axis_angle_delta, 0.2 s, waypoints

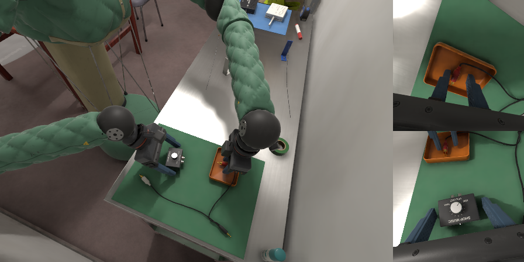R 622 -425 22, 62 17 -77, 26 -97 0, 86. L 783 -381 23, -17 -5 -99, 26 -97 0, 31. Camera 762 -654 585, -17 52 -84, 93 37 5

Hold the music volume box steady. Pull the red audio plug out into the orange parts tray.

right position: -1.8 -0.6 5.2; rotation: -0.40 0.89 -0.24 0.6
left position: 0.0 -0.1 6.0; rotation: -0.46 -0.88 0.13 0.1
